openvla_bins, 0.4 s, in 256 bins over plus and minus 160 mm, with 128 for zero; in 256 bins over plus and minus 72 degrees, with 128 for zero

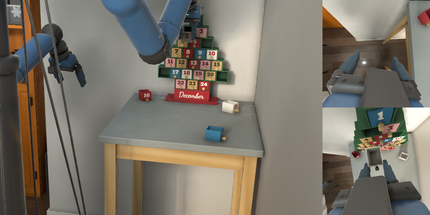R 98 -275 1583, 3 71 70, 99 7 -11, 40. L -350 -103 1621, 16 70 70, 92 14 -36, 94. Base. Camera 1259, 4 -95 -30

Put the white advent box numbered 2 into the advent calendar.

131 117 145 127 129 129 93 128 128 128 128 128 128 255 128 128 128
